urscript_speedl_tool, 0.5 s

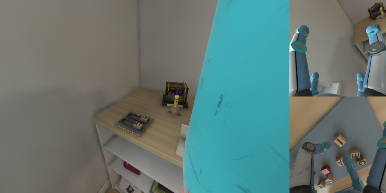R 515 294 434, 0 100 2, -36 2 -93, 35, tips 0 -25 123, 96 0 108, 0 24 123, -95 0 110. L -436 -36 -169, 17 7 98, 98 -11 -16, 126, tips 0 73 123, 73 0 123, 0 -73 123, -73 0 123. Base. Head -59 25. Camera 375, 0 42 91, 100 0 0

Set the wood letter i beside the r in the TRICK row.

speedl(in_tool([0.013, 0.000, 0.023, -0.05, 0.01, 0.01]), a=5) # right
rq_move(184) # right
set_thumb([0.000, 0.000, 0.000]) # right
set_index([0.000, 0.000, 0.000]) # right
set_middle([0.000, 0.000, 0.000]) # right
set_ring([0.000, 0.000, 0.000]) # right
speedl(in_tool([0.000, 0.000, 0.000, 0.00, 0.00, 0.00]), a=5) # left
rq_move(0) # left
set_thumb([0.000, 0.000, 0.000]) # left
set_index([0.000, 0.000, 0.000]) # left
set_middle([0.000, 0.000, 0.000]) # left
set_ring([0.000, 0.000, 0.000]) # left
set_base([0.000, 0.000, 0.000])
set_head([0.00, 0.00])
